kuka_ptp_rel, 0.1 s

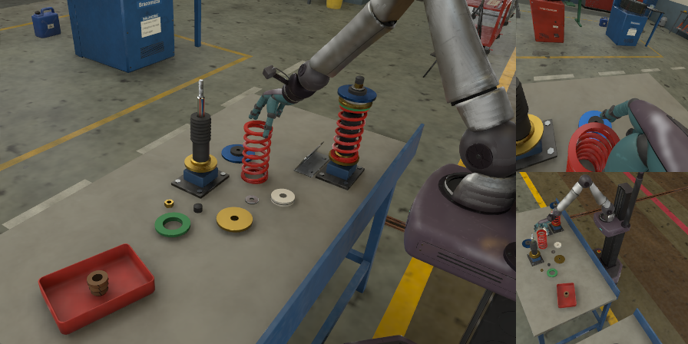R joints 18 40 4 101 34 -4 -2, 641 -115 920, 24 28 -93, 76 -65 0, 96, tips 15 -12 123, 24 102 126, 6 106 125, -10 40 66, -22 39 60. Torso joints 695. Base. Camera 65 869 1502, 42 -72 -55, -84 -54 7

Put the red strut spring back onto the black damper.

PTP_REL {A1 0.25, A2 0.19, A3 0.29, A4 0.03, A5 -0.17, A6 -0.25, A7 0.00}
